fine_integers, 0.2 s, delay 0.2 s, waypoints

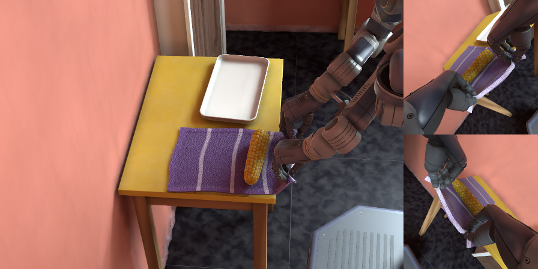R 319 -20 774, 8 4 -100, 91 40 9, 1, tips 15 36 125, 21 51 126, 4 53 126, -13 47 122, -27 49 110. L 318 127 792, 8 -2 -100, -96 28 -8, 0, tips 15 -37 125, 20 -52 126, 3 -49 126, -12 -46 122, -28 -49 109. Base. Camera 224 1228 2008, 20 -69 -70, -97 -21 -7
31856,-1990,77449,16918,25840,1176,115,1509,3555,12510,2079,5076,12563,413,5264,12641,-1273,4699,12207,-2730,4906,10963,31826,12689,79170,-18466,24714,-993,0,1455,-3707,12504,2034,-5160,12594,319,-4942,12596,-1248,-4647,12196,-2799,-4920,10903,0,0,0

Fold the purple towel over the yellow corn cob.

34769,-1667,81179,16950,25862,1071,0,1818,6746,11062,1932,3394,11781,478,4240,12118,-1270,4776,12201,-2734,4984,10959,34554,12930,81821,-18459,24675,-1032,43,1897,-6879,11055,1938,-3333,11763,473,-3980,12102,-1248,-4642,12197,-2791,-4917,10903,-67,-7,-2
